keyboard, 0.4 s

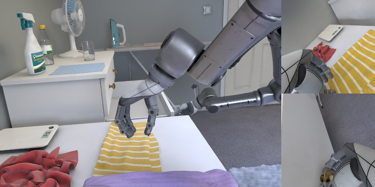R 137 514 1243, -95 22 -20, 1 70 72, 19, tips 15 31 133, 25 66 135, 6 69 137, -11 61 132. L -19 270 566, 0 100 0, 97 0 -23, 24, tips 15 -31 135, 25 -70 135, 7 -71 135, -12 -71 131. Base. Camera 581, -2 29 96, 100 6 0

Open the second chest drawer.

R> z3 thumb -1 -3 0 index 0 2 0 middle -1 3 0 ring 0 2 0
